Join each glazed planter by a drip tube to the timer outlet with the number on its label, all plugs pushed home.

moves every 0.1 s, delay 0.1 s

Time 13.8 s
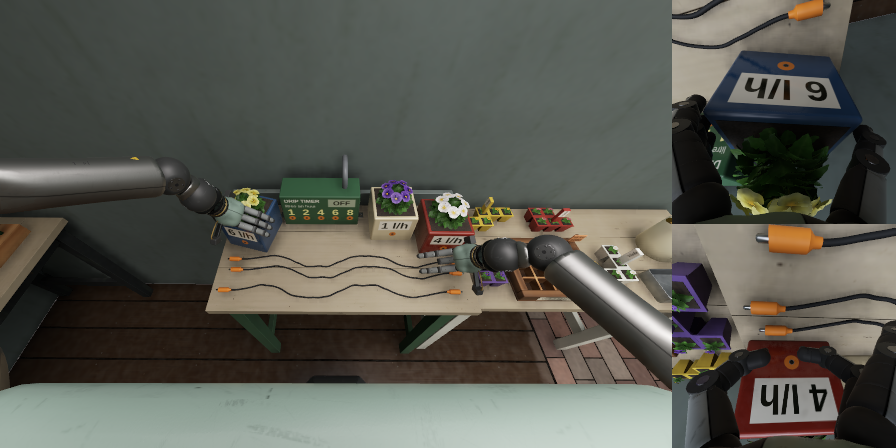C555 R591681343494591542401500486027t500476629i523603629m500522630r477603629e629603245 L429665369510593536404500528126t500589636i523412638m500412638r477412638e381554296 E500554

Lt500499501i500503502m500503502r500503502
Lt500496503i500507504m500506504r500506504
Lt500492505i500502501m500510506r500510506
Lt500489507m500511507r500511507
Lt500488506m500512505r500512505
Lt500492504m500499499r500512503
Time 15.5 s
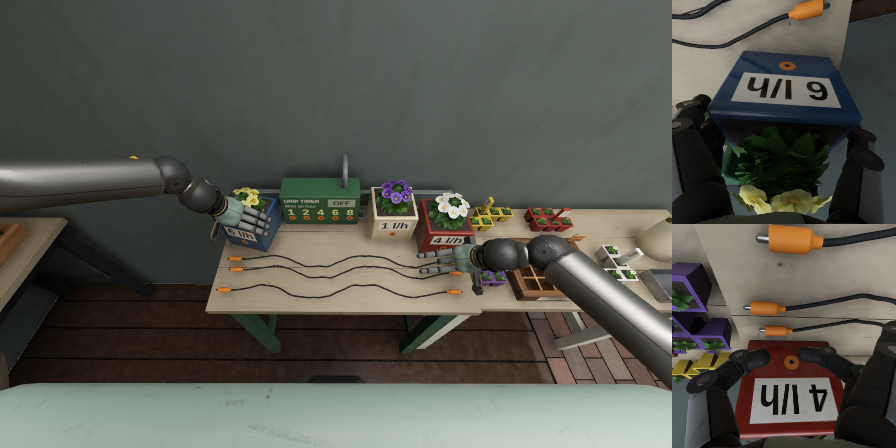C555 R591681343494591542401500486027t500476629i523603629m500522630r477603629e629603245 L429664368510593536404500529126t500581641i523417640m500421644r477422645e381554296 E500554

Lt500496502i500501501r500504501
Lt500495502i500502501m500505502
Lt500494503i500503502m500506503r500505502
Lt500494503m500507503
Lt500493503r500506502
Lt500491504i500504502m500508503r500507503
Lt500490504
Lt500490504i500505502m500509503r500508503
Lt500489505m500509504
Lt500488505r500509503
R500500501 Lt500487505i500504502m500510504
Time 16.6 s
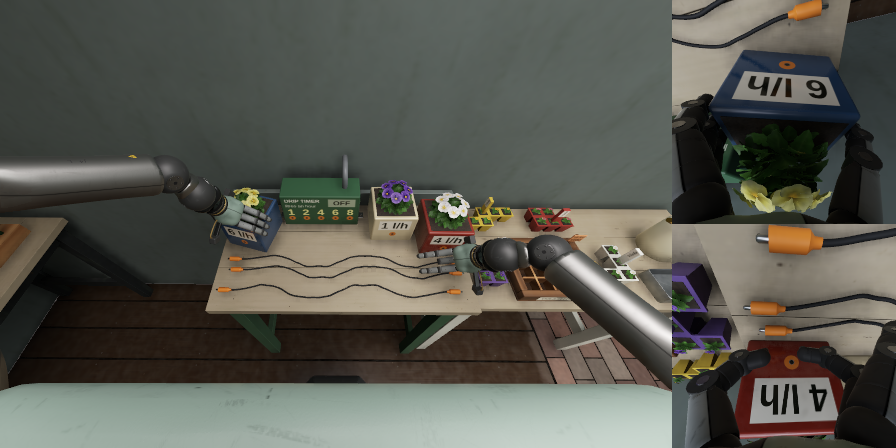C555 R591681343494591542401500486027t500476629i523603629m500522630r477603629e629603245 L429664368510593536404499529126t500579642i523420642m500422644r477424645e381554296 E500554

R503502508 L499499500500498499500t500486505r500510503
R506504515 L499499500500497499500t500485506i500505503r500510504
R506504519 L498499500500495500500t500484506i500506503m500512504r500511504
R505503519 L497498500500494500500
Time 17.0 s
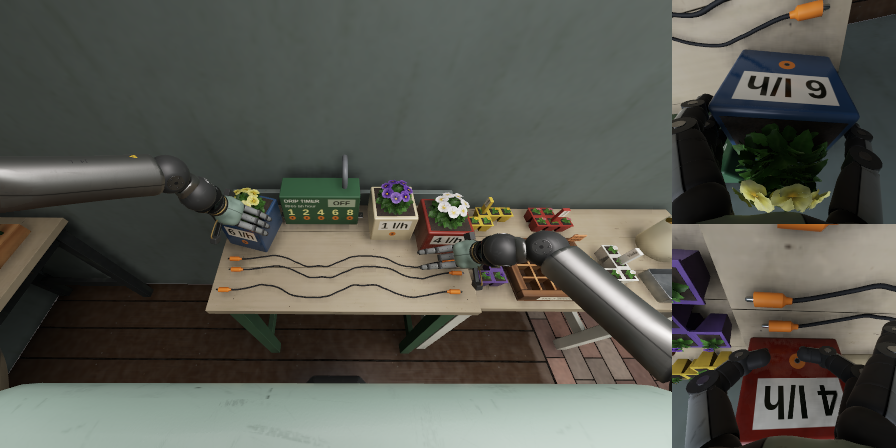C555 R592683349494591542401500486027t500476629i523603629m500522630r477603629e627605249 L429664368509593536403499526126t500578643i523419642m500422644r477423645e381554296 E500554

R503501517 L496498500500492499500t500483506i500508503m500514505r500514505
R501499516 L495498500500491499500
R501498519 L494497500500490499500t500482506i500509504m500515506r500516506
R502498526501501500500 L494497500500489499500
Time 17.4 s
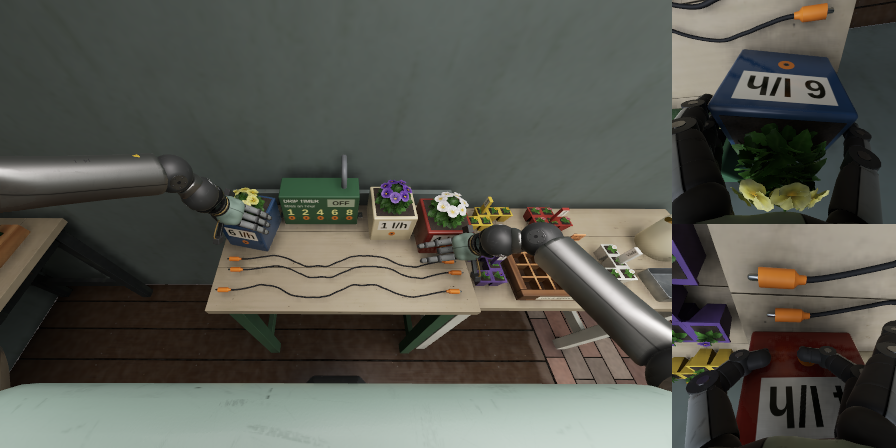C555 R594684355494591541401500485026t500478627i523603629m500522630r477605627e624606255 L429664369506593537402499518126t500577643i523420642m500422644r477422645e381554298 E500554

R502497534 L494498501500489499500t500481506m500517506r500518506
R502497538500502501500t500498502 L494498503500490499500
R502497535500503501500t500497503 L494498504500490499500t500480506i500509503m500519506r500520506
R501496528 L493498506
